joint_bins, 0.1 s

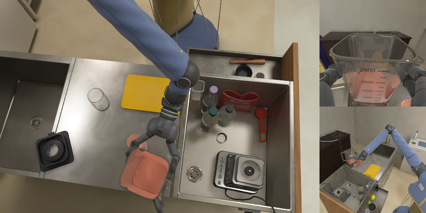R joints -30 133 6 109 -64 -42 -75, 767 -799 1090, 47 -80 -38, -86 -51 0, 126, tips 0 -75 177, 15 74 178, -15 72 178. Torso joints 602. Camera 913 -792 2041, -30 15 -94, 60 80 -6

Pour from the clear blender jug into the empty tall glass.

130 127 129 123 131 137 120 186 128 128 128 128 128 128 128 128 128 128
